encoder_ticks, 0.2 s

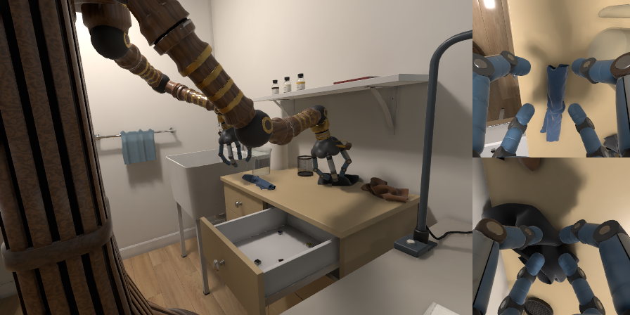R joints -2 36 -18 64 2 -82 -116, 864 -107 199, 31 -6 -95, -66 71 -26, 39, tips 0 -30 178, 29 0 177, 0 29 178, -27 0 178. L joints 60 80 -119 117 52 -64 -66, 602 280 253, 24 0 -97, 69 70 17, 80, tips 0 50 179, 50 0 179, 0 -50 179, -50 0 179. Torso joints 463. Base. Camera 0 -781 494, 48 86 -18, 86 -50 -7
2022,2461,1845,2772,2068,1115,730,39,0,-30,178,29,0,177,0,29,178,-27,0,178,2735,2960,689,3384,2642,1321,1300,80,0,50,179,50,0,179,0,-50,179,-50,0,179,463,0,0,2048

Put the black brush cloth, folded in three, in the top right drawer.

2010,2488,1841,2722,2061,1114,742,34,0,-27,177,24,0,175,0,24,176,-22,0,176,2735,2960,689,3384,2642,1321,1300,79,0,49,179,50,0,179,0,-50,179,-50,0,179,463,0,0,2048
